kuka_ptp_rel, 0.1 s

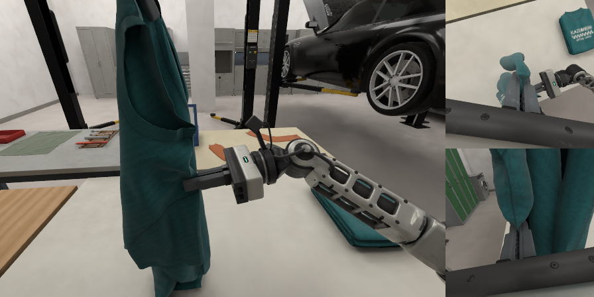R joints 59 33 -53 99 -55 51 -58, 436 38 1170, -9 98 -16, 99 10 7, 2. L joints 129 18 -73 56 100 -104 18, 504 90 1442, 44 -25 -86, -48 -88 1, 3. Torso joints 482. Base. Head -3 26. Camera 132 -5 1386, 90 -5 -44, -5 -100 0

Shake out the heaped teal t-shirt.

R: PTP_REL {A1 1.88, A2 1.73, A3 -0.19, A4 0.96, A5 -1.50, A6 0.17, A7 1.96}
R: GRIP(1.1)
L: PTP_REL {A1 -0.25, A2 1.11, A3 0.10, A4 1.70, A5 -0.32, A6 0.72, A7 4.18}
L: GRIP(0.0)
